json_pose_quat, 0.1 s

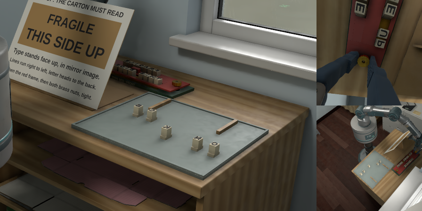R 631 373 40, 0 -2 -100, -98 -19 1, 29. Base. Camera -241 -1151 576, 56 74 -37, 81 -58 6
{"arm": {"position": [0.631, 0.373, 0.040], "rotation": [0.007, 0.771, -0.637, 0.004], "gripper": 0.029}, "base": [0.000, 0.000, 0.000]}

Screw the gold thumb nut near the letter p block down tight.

{"arm": {"position": [0.632, 0.381, 0.040], "rotation": [0.001, 0.601, -0.799, -0.001], "gripper": 0.018}}
